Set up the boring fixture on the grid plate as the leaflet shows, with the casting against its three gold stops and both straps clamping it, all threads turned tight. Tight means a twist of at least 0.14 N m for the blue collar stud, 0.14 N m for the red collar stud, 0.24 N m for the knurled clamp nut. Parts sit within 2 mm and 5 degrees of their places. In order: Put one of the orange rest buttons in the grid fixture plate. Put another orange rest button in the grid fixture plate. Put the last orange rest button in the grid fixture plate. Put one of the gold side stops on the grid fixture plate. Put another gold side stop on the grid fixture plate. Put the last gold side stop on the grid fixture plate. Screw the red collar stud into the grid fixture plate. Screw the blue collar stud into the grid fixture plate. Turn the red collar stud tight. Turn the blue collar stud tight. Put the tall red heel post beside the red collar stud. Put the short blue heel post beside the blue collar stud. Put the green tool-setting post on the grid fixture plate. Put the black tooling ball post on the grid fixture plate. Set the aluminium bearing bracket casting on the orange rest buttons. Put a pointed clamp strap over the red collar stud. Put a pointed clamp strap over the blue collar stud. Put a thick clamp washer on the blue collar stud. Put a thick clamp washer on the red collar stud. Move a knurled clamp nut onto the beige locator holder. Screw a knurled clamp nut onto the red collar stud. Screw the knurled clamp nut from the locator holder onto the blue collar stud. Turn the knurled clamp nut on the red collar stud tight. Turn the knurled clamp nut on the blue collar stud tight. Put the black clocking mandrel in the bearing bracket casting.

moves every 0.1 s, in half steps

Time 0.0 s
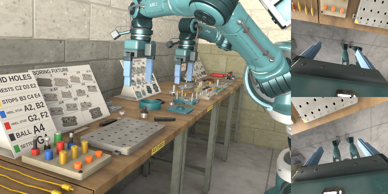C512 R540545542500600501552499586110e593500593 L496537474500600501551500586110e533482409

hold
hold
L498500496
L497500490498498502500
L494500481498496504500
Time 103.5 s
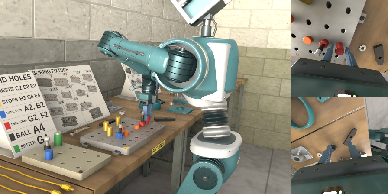C512 R528572646501600500580499440050e599525665 L507598590499600500545500589036e467511536

L500448500
L498418498
L483412476
L456436439
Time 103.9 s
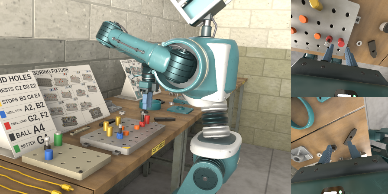C512 R528572646501600500580499440050e599525665 L505582587499600501545500589036e466503531

L433464410
L425486397e454480386
L423498393498500500500e461486379
L425502393e470494374
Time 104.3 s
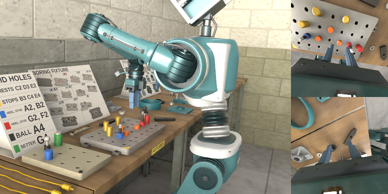C512 R528572646501600500580499440050e599525665 L490579566499600501545500589036e457498507

L423502393e478502367
L421500391e489506362
L423502391e501510361
L421502391e515514363
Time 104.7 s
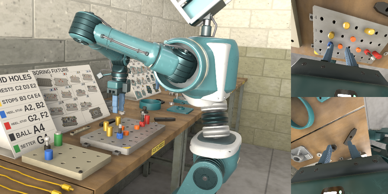C512 R528572646501600500580499440050e599525665 L474579543499600501545500589036e454499479

L421502391
L421500393
L423500393
L421500391
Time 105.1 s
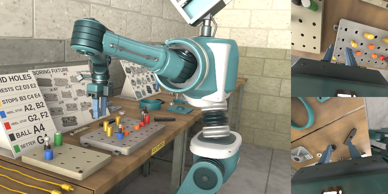C512 R528572646501600500580499440050e599525665 L458579521500600501545499589036e461505451

L421502393
L421502393
L421502391
L420500389
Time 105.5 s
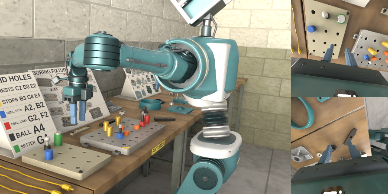C512 R528572646501600500580499440050e599525665 L444579502500600501545499589036e473514433

L419502391
L421504393
L434526408
L456562441
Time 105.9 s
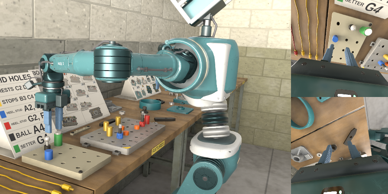C512 R528572646501600500580499440050e599525665 L427583480500600501545499589036e480519426

L477578469
L491564489
L496538498
hold
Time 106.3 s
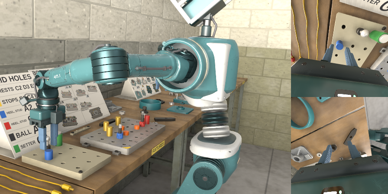C512 R528572646501600500580499440050e599525665 L425594477500600500545500589036e479521427

hold
hold
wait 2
L502510500
L502518500
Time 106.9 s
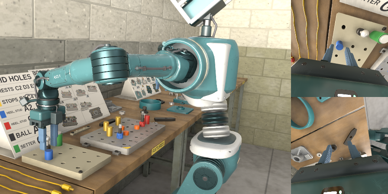C512 R528572646501600500580499440050e599525665 L425595477499600500545500589036e479521427

L502528500
L500530500
L500526500
L498518500500500500480
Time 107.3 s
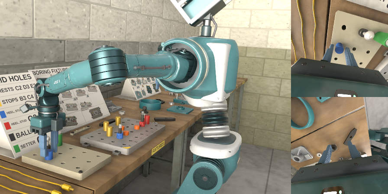C512 R528572646501600500580499440050e599525665 L426600477500600500545500589036e477522428

L500510500
hold
hold
L500496500
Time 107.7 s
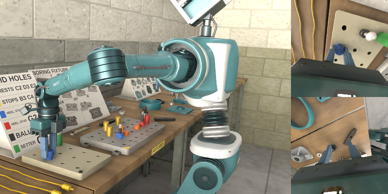C512 R528572646501600500580499440050e599525665 L425602477500600500545500589026e477522428

L500482500
L504464504
L523448525
L551444550
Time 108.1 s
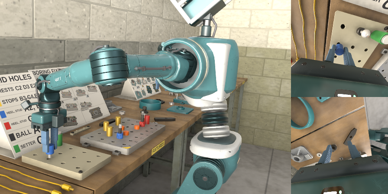C512 R528572646501600500580499440050e599525665 L427595479500600500545500589026e479521427

L575462573
L591486588
L600500595
L602500598
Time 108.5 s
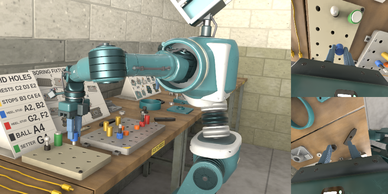C512 R528572646501600500580499440050e599525665 L445591496499600500545501589026e476520429

L602500598e446480556
L600500595e438478572
L596500593e434480585
L587504584e439486596
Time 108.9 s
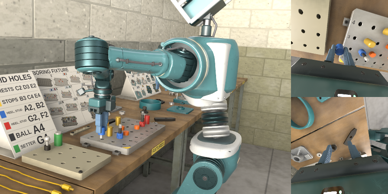C512 R528572646501600500580499440050e599525665 L466591515499600499545501589026e464516443

L558516557
L527526527
L507520507
hold
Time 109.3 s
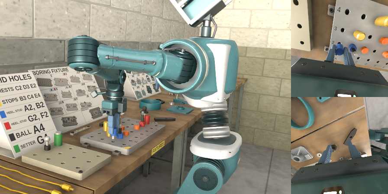C512 R528572646501600500580499440050e599526665 L474595523499600500545501589026e458517454

L500500500
hold
hold
L500506500
L500514500
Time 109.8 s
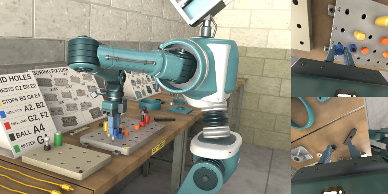C512 R528572646501600500580499440050e599526665 L474595523499600500545500589026e458517454

L500524500
L500530500
L500524500
L500514502
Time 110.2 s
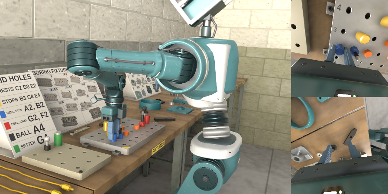C512 R528572646501600500580499440050e599526665 L473601523500600500545501589026e457520455

L500506502
hold
hold
L500500500
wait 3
L500500500500500500511
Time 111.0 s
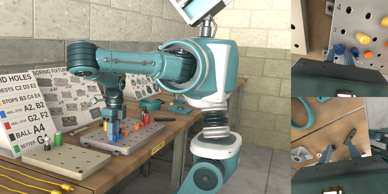C512 R528572646501600500580499440050e599526665 L473601523499600500545500589026e457520455

hold
hold
hold
L500496500
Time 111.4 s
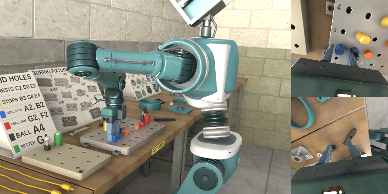C512 R528572646501600500580499440050e599526665 L473601523500600500545500589037e457520455

L500484500
L496464500500494500500
L486436496500482500500
L465426490500470502500
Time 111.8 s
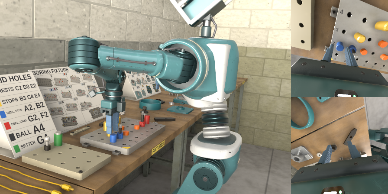C512 R528572646501600500580499440050e599526665 L472591523499600500537500593037e458517452

L430442478500460500500
L399468469500454500506
L385488465500454500500e519500472
L383498465500454500500e512498483
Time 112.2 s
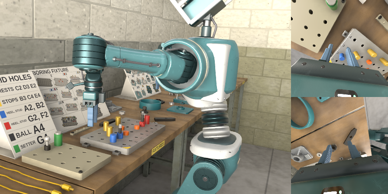C512 R528572646501600500580499440050e599526665 L451585517500600500506500600043e463515444

L383500465500454500500
L385502465500454502500
L395504468498458502500
L416510475498466500500
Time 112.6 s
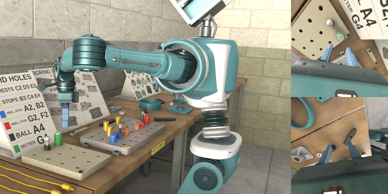C512 R528572646501600500580499440050e599526665 L428585510500600500475500597043e463516444

L453520487500480500500
L482524496500492502500
L498516500
hold
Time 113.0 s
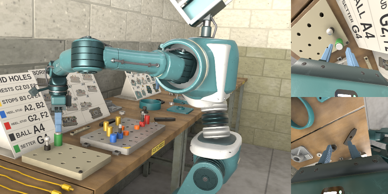C512 R528572646501600500580499440050e599526665 L424589509500600500469500595043e462517446

hold
hold
hold
L500512500
L500524500
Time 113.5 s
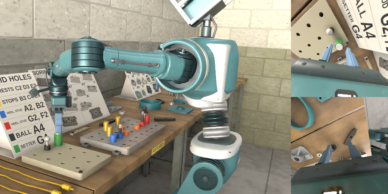C512 R528572646501600500580499440050e599526665 L424590509499600500469500595043e462517446

L500536500
L500540500e495504508
L500534500
L500522500500498500478
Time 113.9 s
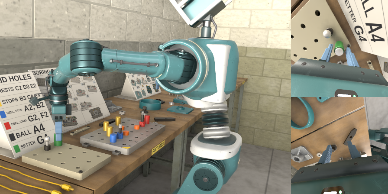C512 R528572646501600500580499440050e599526665 L424597509499600500469500595043e461519447

hold
hold
L500500500
L500498500
L500484500
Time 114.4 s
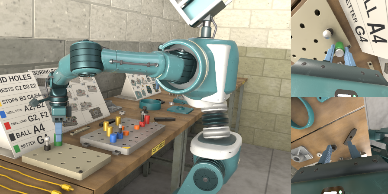C512 R528572646501600500580499440050e599526665 L424598509500600500468500595030e461519447

L502464502500502500500
L508432515500508500500
L520412534500516500500
L541428567500522500500
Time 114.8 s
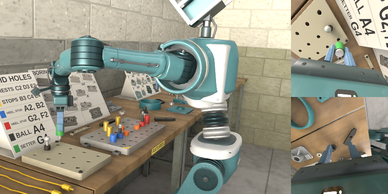C512 R528572646501600500580499440050e599526665 L427587512500600500473500596030e461516447

L560460593500524500500e474474551
L570486610500526500500e466478575
L572494613500524500500e467480583
L574500613500524500500e468490593
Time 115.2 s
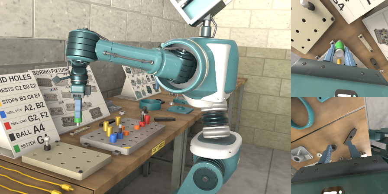C512 R528572646501600500580499440050e599526665 L440582532499600499491501600030e455511461

L572498615502524500500e473492598
L572498613502526500500e480492606
L572498611502524500500e488492609
L574498613500524500500e495496618
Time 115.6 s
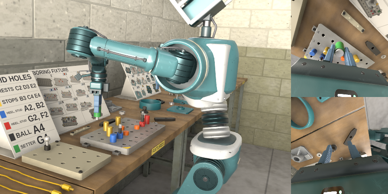C512 R528572646501600500580499440050e599526665 L455582556499600500509501600030e451510483

L572498613500524498500e505498621
L572498613500524498500
L572498613502524500500
L572498613502526500500
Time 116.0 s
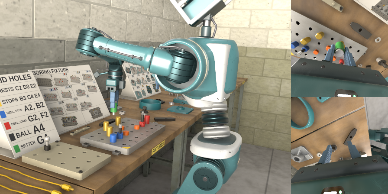C512 R528572646501600500580499440050e599526665 L469582576499600499524501597030e453510508

L570502610502524500500e542512613
L562522597502522500500e545518602
L550540578502522500500
L525546543502516500500
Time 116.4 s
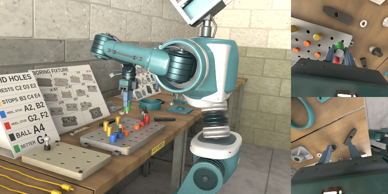C512 R528572646501600500580499440050e599526665 L484586599499600500542501591030e462515530

L506540515
L496524500
L498508500500500500500
L498498500
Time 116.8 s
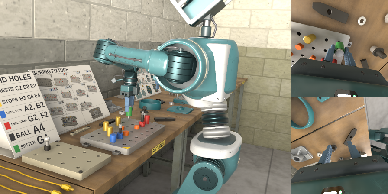C512 R528572646501600500580499440050e599526665 L485592601499600500545500590030e463519532

hold
hold
hold
hold
L500504498
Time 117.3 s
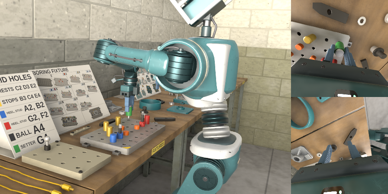C512 R528572646501600500580499440050e599526665 L485592601499600500545500590030e463519532

L500512498
L500524498
L500530500
L500524500
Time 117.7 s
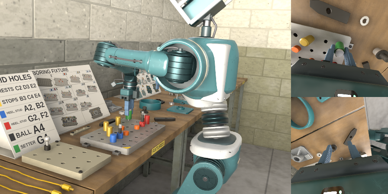C512 R528572646501600500580499440050e599526665 L485597601499600500545500590030e463521532

L500514500
hold
hold
hold
L500502500500500500511
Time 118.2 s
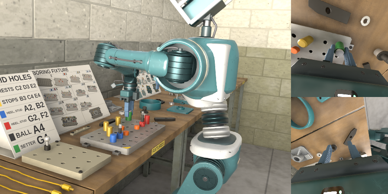C512 R528572646501600500580499440050e599526665 L485598601499600500545500590030e464522532

hold
hold
hold
L500492500
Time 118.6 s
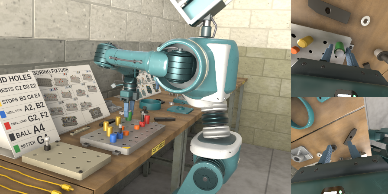C512 R528572646501600500580499440050e599526665 L485598601499600500545500590041e464522532

L500476500
L496450496e497468494
L491422487e492448481
L476424461
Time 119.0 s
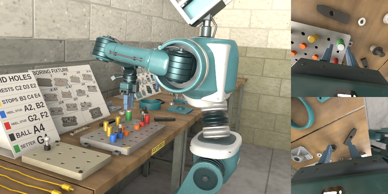C512 R528572646501600500580499440050e599526665 L483586599499600500545500590041e463516530

L452458424
L433488396498500500493
L426500385e457490383
L428502385e467488380
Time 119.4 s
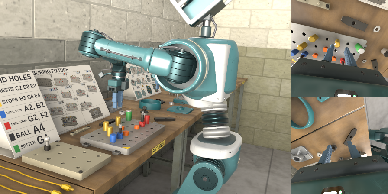C512 R528572646501600500580499440050e599526665 L472583581499600500545500589034e454512510

L430502386
L430500386
L428500385
L430500388e507498384
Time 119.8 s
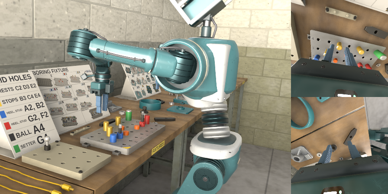C512 R528572646501600500580499440050e599526665 L455583555499600500545500589034e450512485

L430502388
L430500390
L428500387
L428500387e532510407
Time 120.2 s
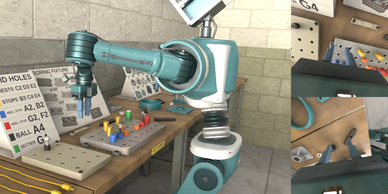C512 R528572646501600500580499440050e599526665 L441583531499600500545500589034e455513462

L428500385e538508412
L430500388e539508424
L430502388e537514434
L433504394e532514449
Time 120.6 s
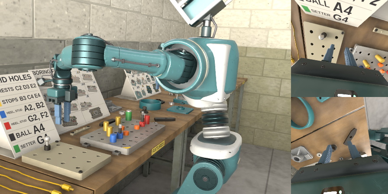C512 R528572646501600500580499440050e599526665 L426583508500600500545500589034e462515445

L438510401e526512461
L456520429
L478532465
L495530493
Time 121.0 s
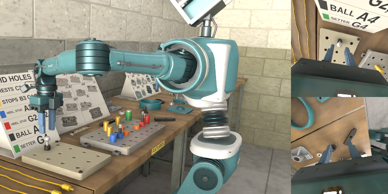C512 R528572646501600500580499440050e599526665 L418588496500600500545500589034e466518440

L500516502
hold
hold
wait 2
R492490503498506502500 L500516500
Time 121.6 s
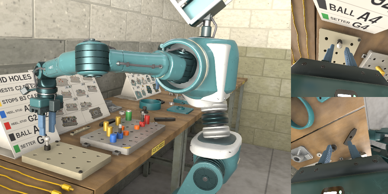C512 R528572646501600500580499440050e599526665 L418589496499600500545500589034e466519440

R477480508498516504526 L500534500
R440484518495532506500 L500554500
R402494530493548509500 L500560502
R377500537491558511500 L500552500
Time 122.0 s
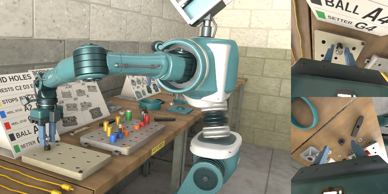C512 R516569650497600497565500424071e590527667 L418598496499600500545500589034e465521441

R367500540491562513500 L500534500500500500478
R365500542494564515500 L500514498
R364502543496564516500 L500502500
R366510546498564516500e407508488 L500484500
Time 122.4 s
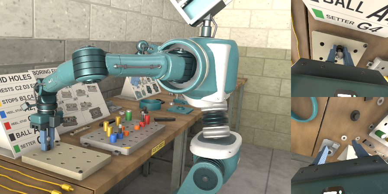C512 R485569659484599496520500402076e570531667 L418603496500600500545501589022e464523442

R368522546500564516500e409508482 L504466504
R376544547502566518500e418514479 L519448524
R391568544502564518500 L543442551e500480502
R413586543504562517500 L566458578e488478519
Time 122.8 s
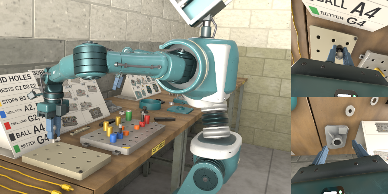C512 R461580669474596506475500403076e552534663 L424592503499600500545501589021e465520442

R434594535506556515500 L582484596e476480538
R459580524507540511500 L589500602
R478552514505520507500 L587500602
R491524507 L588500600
